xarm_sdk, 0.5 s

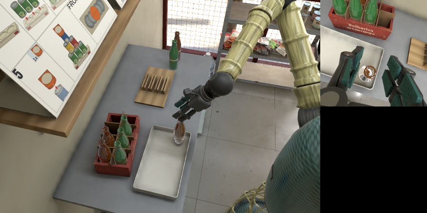R 608 -94 239, 58 9 -81, 14 -99 -1, 48. Camera 468 631 1167, 19 -60 -77, -95 -30 0
arm.set_servo_cartesian([607.9, -94.5, 238.9, -179.5, -36.1, 7.6])
arm.set_gripper_position(363)

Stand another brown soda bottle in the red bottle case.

arm.set_servo_cartesian([607.1, -94.7, 203.4, -179.5, -36.0, 7.6])
